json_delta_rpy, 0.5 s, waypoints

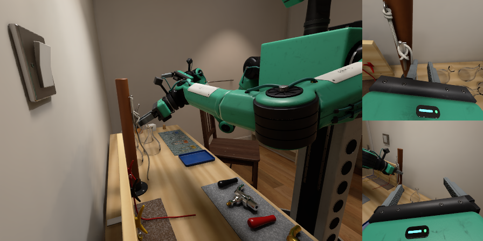R 474 -433 364, 89 45 -7, 44 -82 36, 110. L 687 -148 238, 85 -20 -49, -23 -97 0, 26. Camera 751 507 420, -31 -91 -27, -94 34 -4

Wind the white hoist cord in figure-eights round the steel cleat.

{"right": {"position": {"x": -0.3, "y": 0.1, "z": 0.3}, "rotation": {"roll": 0.0, "pitch": 0.0, "yaw": -0.1}}, "left": {"position": {"x": -85.4, "y": -8.7, "z": 34.9}, "rotation": {"roll": 0.2, "pitch": 1.8, "yaw": -0.1}, "grip": 0.60}}
